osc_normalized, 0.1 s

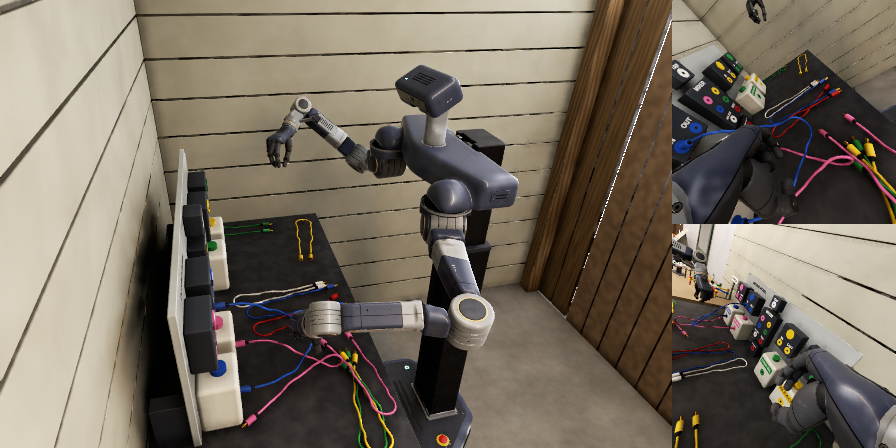R 409 -428 333, 12 33 -94, 76 58 30, 24, tips 15 27 124, 24 66 125, 6 67 126, -10 40 66, -21 39 59. L 445 287 145, -3 -10 -99, -21 97 -9, 17, tips 17 -24 107, 17 -69 108, 6 -43 74, -10 -40 66, -21 -39 60. Base. Camera 619 1153 1014, -22 -83 -51, -97 25 2

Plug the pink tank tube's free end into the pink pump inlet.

[0.001, -0.002, -0.001, 0.000, 0.000, 0.000, 0.50, 0.000, 0.000, 0.000, 0.000, 0.000, 0.000, 0.000, 0.000, 0.000, 0.000, 0.000, 0.000, 0.000, 0.000, 0.000, -0.017, -0.044, -0.078, 0.038, -0.008, -0.093, 0.64, 0.000, 0.000, 0.000, 0.000, 0.000, 0.000, 0.000, 0.000, 0.000, 0.000, 0.000, 0.000, 0.000, 0.000, 0.000, 0.000, 0.000, 0.000]
